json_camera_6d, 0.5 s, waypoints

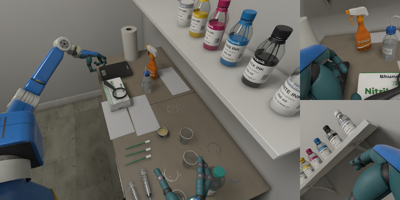R 76 177 424, -16 -77 62, 94 -30 -14, 96, tips 15 -12 123, 21 106 124, 4 106 125. L -287 -179 939, 38 80 46, -64 59 -49, 29, tips 16 -17 107, 16 -78 108, 6 -43 74. Camera 1612, 0 -67 -74
{"right": {"position": [0.076, 0.177, 0.424], "rotation": [-0.292, -0.561, -0.775, 0.943, -0.303, -0.136], "gripper": 0.096, "thumb": [0.015, -0.012, 0.123], "index": [0.021, 0.106, 0.124], "middle": [0.004, 0.106, 0.125]}, "left": {"position": [-0.287, -0.179, 0.939], "rotation": [0.668, 0.106, -0.736, -0.638, 0.590, -0.495], "gripper": 0.029, "thumb": [0.016, -0.017, 0.107], "index": [0.016, -0.078, 0.108], "middle": [0.006, -0.043, 0.074]}}

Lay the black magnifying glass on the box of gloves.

{"right": {"position": [0.076, 0.177, 0.423], "rotation": [-0.292, -0.560, -0.776, 0.943, -0.303, -0.137], "gripper": 0.096, "thumb": [0.015, -0.012, 0.123], "index": [0.021, 0.106, 0.124], "middle": [0.004, 0.106, 0.125]}, "left": {"position": [-0.307, -0.200, 0.942], "rotation": [0.671, 0.109, -0.733, -0.637, 0.590, -0.496], "gripper": 0.029, "thumb": [0.016, -0.017, 0.107], "index": [0.016, -0.078, 0.108], "middle": [0.006, -0.043, 0.075]}}
